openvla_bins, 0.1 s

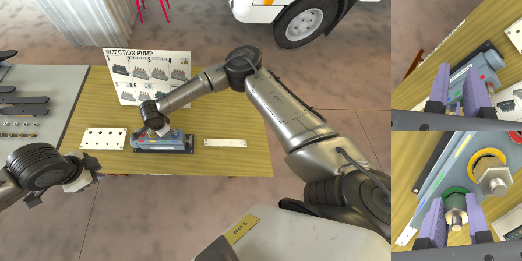R -153 7 654, 0 38 93, -71 -65 27, 26. L -318 138 452, 0 38 93, -56 -77 31, 20. Base. Camera 790, 0 -38 -93

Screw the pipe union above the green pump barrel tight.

128 128 128 128 128 127 102 128 128 128 128 128 128 54 128 128 128
